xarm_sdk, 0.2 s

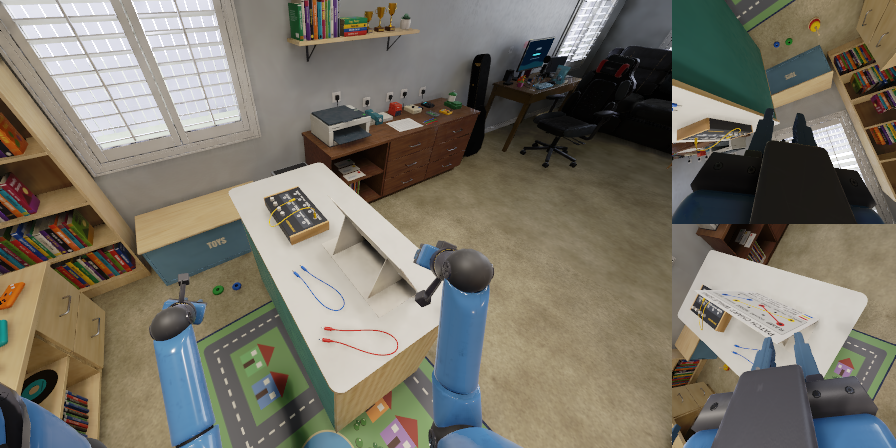R 561 -200 361, 70 2 -71, -24 -93 -26, 30. L 493 458 182, 60 36 -71, -13 92 37, 30. Base. Camera 120 4 886, 73 4 -69, 6 -100 0
right.set_servo_cartesian([561.4, -200.5, 361.1, -159.6, -40.6, -27.9])
right.set_gripper_position(267)
left.set_servo_cartesian([492.6, 457.7, 181.9, 152.8, 37.0, 170.5])
left.set_gripper_position(269)
base.move(0.0, 0.0, 0.0)

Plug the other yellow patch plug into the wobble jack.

right.set_servo_cartesian([557.0, -200.1, 363.3, -159.6, -40.8, -28.0])
left.set_servo_cartesian([488.8, 458.0, 183.6, 152.8, 37.2, 170.5])
base.move(5.8, 51.3, -4.8)
